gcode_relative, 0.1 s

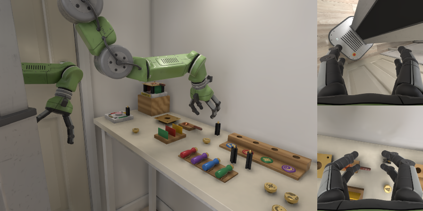R 481 -489 96, 48 -18 -86, -36 -93 -1, 54, tips 18 -35 147, 18 35 147, -18 35 147, -18 -35 146. L 115 30 50, -53 2 -85, -65 64 41, 126, tips 18 74 147, 18 -74 147, -18 -74 147, -18 74 147. Base. Camera -425 -572 370, 91 31 -27, 32 -95 1

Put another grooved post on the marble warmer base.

T1 G91 G1 X-3.3 Y-17.0 Z0.3 A0.1 B0.2 C-3.8 S54.2
